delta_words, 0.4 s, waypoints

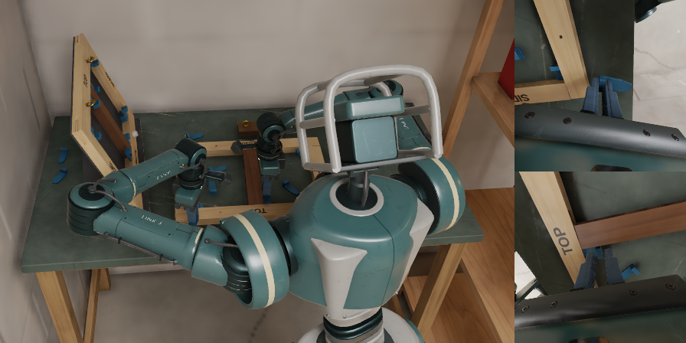R 66 1091 1137, -1 100 0, -12 0 99, 17. L -123 1078 1010, 0 100 0, -26 0 -97, 8. Base. Camera 1149, 3 67 74, 100 -4 0

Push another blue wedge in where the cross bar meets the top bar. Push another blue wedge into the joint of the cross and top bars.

R left 131 down 10 away 23 ccw 1 open 10 L right 0 close 8 B500500500
